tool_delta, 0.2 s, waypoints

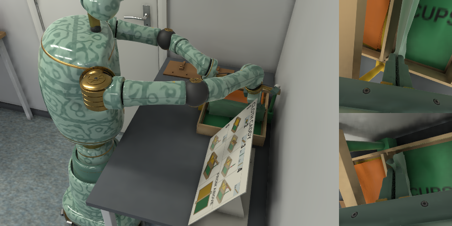R 385 849 1012, 36 91 23, -27 33 -91, 3. L 194 849 1069, 23 93 28, -26 34 -90, 3. Base. Camera 971, 0 66 75, 100 0 0

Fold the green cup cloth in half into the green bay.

R496528513493500498503 L498528512492501499502 B500500500
